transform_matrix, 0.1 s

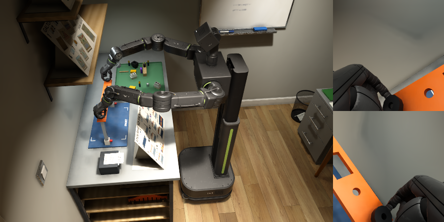R 714 -204 257, -2 -1 -100, 97 24 -2, 13, tips 11 20 104, 13 55 105, 6 37 58, -8 33 52, -17 33 47. L 722 157 257, -1 1 -100, -98 -18 1, 12, tips 13 -22 104, 12 -58 105, 5 -36 58, -8 -34 52, -17 -33 47. Base. Camera 412 1325 1386, -5 -72 -69, -100 8 -2
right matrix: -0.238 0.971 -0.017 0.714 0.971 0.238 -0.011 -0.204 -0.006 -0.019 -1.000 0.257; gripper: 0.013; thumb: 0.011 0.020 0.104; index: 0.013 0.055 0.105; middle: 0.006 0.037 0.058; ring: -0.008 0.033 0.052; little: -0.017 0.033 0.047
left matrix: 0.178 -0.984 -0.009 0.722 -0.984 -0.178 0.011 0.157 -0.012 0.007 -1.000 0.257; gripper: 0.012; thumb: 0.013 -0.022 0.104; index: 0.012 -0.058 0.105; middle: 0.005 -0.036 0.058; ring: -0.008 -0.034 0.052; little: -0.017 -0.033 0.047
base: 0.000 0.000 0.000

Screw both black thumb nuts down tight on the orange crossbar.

right matrix: 0.363 0.932 -0.003 0.715 0.932 -0.363 0.000 -0.201 -0.001 -0.003 -1.000 0.257; gripper: 0.000; thumb: 0.013 0.028 0.102; index: 0.014 0.047 0.103; middle: 0.006 0.037 0.057; ring: -0.008 0.034 0.051; little: -0.018 0.033 0.046
left matrix: -0.428 -0.904 -0.002 0.722 -0.904 0.428 0.004 0.158 -0.003 0.003 -1.000 0.257; gripper: 0.000; thumb: 0.014 -0.038 0.100; index: 0.015 -0.042 0.100; middle: 0.005 -0.036 0.056; ring: -0.008 -0.034 0.051; little: -0.018 -0.033 0.046
